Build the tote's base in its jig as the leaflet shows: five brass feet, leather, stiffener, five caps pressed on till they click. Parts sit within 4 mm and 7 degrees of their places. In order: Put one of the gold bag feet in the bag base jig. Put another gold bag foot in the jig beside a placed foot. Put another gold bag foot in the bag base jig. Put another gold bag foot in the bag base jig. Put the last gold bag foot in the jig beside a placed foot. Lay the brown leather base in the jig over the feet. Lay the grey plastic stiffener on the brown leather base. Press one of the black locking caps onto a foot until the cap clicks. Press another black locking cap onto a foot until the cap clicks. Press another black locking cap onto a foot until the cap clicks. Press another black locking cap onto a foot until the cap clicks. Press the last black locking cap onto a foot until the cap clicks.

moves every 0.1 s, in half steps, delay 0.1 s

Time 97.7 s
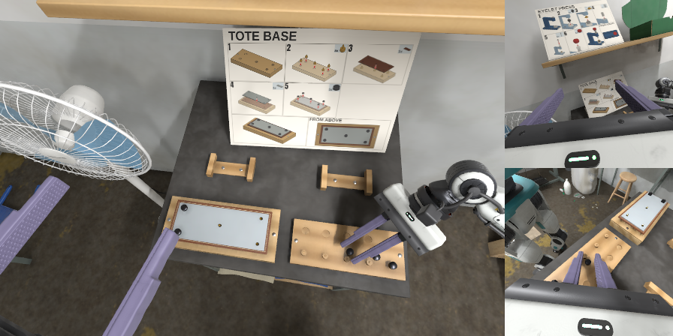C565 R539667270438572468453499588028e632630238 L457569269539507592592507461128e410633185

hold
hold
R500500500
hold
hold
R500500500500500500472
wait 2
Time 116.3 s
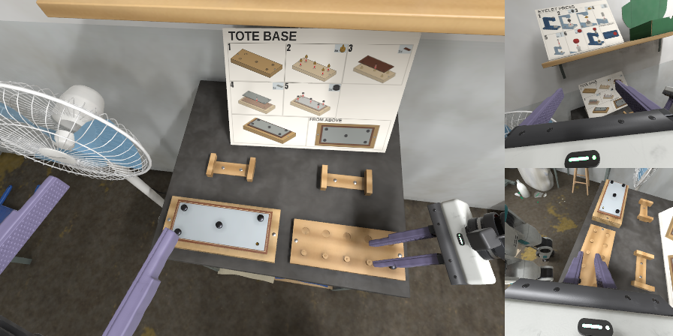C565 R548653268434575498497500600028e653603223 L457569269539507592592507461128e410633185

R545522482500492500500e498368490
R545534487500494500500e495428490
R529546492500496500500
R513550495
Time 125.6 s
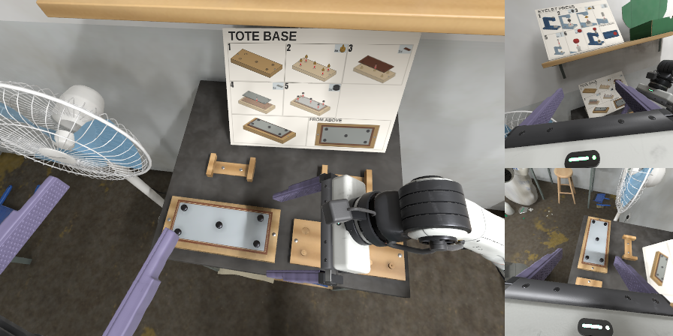C565 R498632274435576507511500599128e601627259 L457569269539507592592507461128e410633185

hold
hold
hold
hold
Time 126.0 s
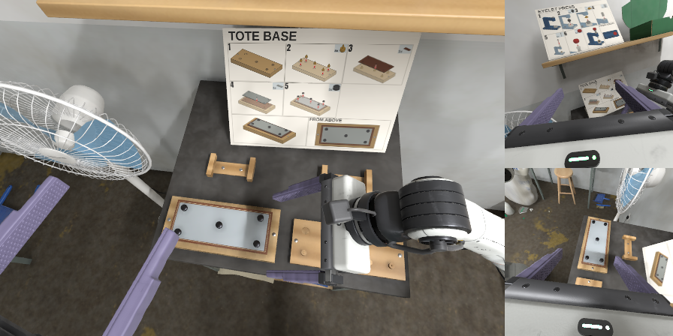C565 R498632274435576507510500599128e601627259 L457569269539507592592507461128e410633185

hold
hold
hold
hold
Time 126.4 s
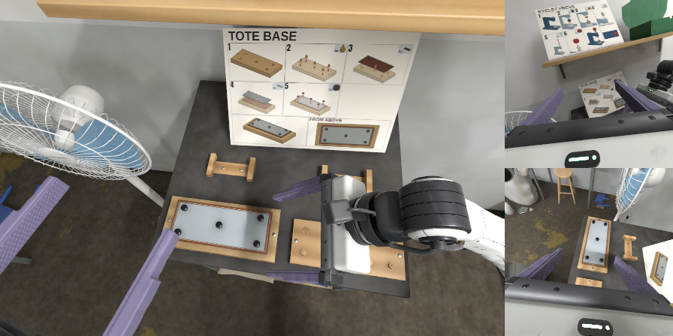C565 R498632274435576507510500599128e601627259 L457569269539507592592507461128e410633185

done
